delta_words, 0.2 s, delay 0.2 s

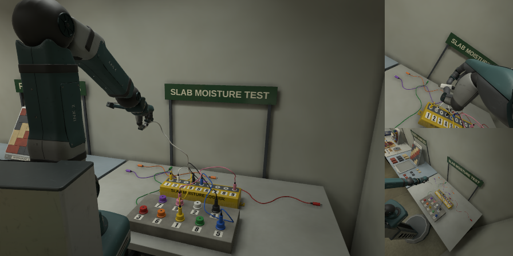R -189 250 983, -6 92 39, 38 -34 86, 2, tips 18 33 108, 19 56 110, 7 45 63. Base. Camera 597, 0 25 97, 100 0 0

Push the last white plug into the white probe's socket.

R right 99 up 29 near 47 tipnear 8 ccw 1 tipright 18 close 2t503527481i506474478m500500500 B500500500
